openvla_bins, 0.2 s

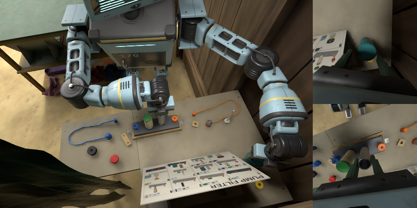R 23 49 826, 6 49 87, 99 -12 0, 34. L 418 228 719, 7 48 87, 97 17 -17, 73. Base. Camera 889, -6 -48 -87

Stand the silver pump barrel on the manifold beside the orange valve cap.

129 129 128 128 128 128 58 128 128 128 128 128 128 168 128 128 128
